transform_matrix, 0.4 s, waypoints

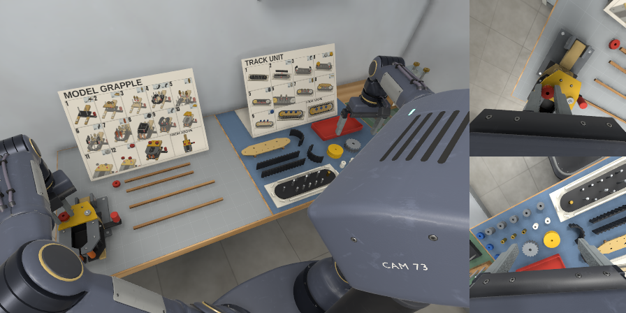R 410 -453 162, 0 0 -100, 34 94 0, 110. L 450 444 127, 0 0 -100, 42 -91 0, 22. Base. Camera -43 204 749, 61 -29 -73, -39 -92 4
right matrix: -0.939 0.343 0.001 0.410 0.343 0.939 0.003 -0.453 0.000 0.003 -1.000 0.162; gripper: 0.110
left matrix: 0.910 0.415 0.001 0.450 0.415 -0.910 0.002 0.444 0.002 -0.001 -1.000 0.127; gripper: 0.022
base: 0.000 0.000 0.000

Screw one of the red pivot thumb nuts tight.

right matrix: -0.939 0.343 0.002 0.410 0.343 0.939 0.004 -0.453 0.000 0.004 -1.000 0.162
left matrix: 0.910 0.414 0.000 0.450 0.414 -0.910 0.002 0.444 0.001 -0.002 -1.000 0.126; gripper: 0.037
